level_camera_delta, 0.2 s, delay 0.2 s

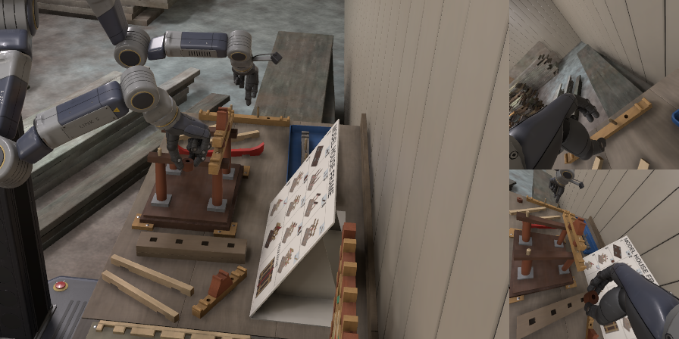R -120 779 1290, 0 100 0, 78 0 63, 18, tips 15 29 124, 24 62 125, 6 63 125, -10 43 56, -22 42 51. L 16 934 1934, 1 100 -1, -15 0 -99, 38, tips 16 -20 124, 24 -73 126, 7 -73 125, -10 -40 66, -22 -39 59. Base. Camera 1026, 2 52 85, 100 -3 0

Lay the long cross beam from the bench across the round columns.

R500500500500500500485t501509498i500497499m500496499r500500500l501499501 L492513512501494501499t500500500i500499500m500500500r500500500l500500500 B500500500
